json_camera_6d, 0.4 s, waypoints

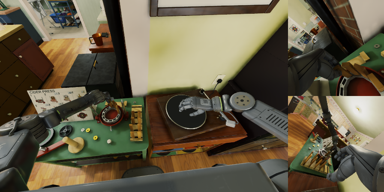R 207 78 508, -38 49 79, -89 -44 -15, 49, tips 12 8 104, 17 69 105, 3 70 105, -11 70 102, -23 72 92. L -264 37 787, 5 61 79, 16 78 -60, 6, tips 12 -27 105, 20 -45 106, 5 -47 105, -9 -36 47, -18 -35 43. Base. Head -6 52. Camera 788, 0 -62 -78
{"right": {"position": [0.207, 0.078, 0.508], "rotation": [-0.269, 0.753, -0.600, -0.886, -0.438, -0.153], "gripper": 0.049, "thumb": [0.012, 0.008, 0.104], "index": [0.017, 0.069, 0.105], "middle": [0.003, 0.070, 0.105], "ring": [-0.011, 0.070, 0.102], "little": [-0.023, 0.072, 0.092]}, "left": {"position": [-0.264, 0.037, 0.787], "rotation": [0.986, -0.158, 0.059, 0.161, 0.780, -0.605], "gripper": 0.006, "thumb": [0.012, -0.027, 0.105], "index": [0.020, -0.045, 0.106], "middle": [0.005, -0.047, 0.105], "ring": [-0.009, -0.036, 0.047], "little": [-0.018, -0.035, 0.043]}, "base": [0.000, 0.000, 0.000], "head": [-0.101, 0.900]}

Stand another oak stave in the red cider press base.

{"right": {"position": [0.207, 0.078, 0.508], "rotation": [-0.269, 0.753, -0.600, -0.886, -0.438, -0.152], "gripper": 0.048, "thumb": [0.013, 0.008, 0.104], "index": [0.017, 0.069, 0.105], "middle": [0.003, 0.070, 0.105], "ring": [-0.011, 0.070, 0.102], "little": [-0.023, 0.072, 0.092]}, "left": {"position": [-0.263, 0.037, 0.788], "rotation": [0.986, -0.158, 0.059, 0.161, 0.780, -0.605], "gripper": 0.014, "thumb": [0.012, -0.022, 0.105], "index": [0.019, -0.051, 0.106], "middle": [0.005, -0.053, 0.105], "ring": [-0.009, -0.036, 0.047], "little": [-0.018, -0.034, 0.044]}, "base": [0.000, 0.000, 0.000], "head": [-0.101, 0.900]}
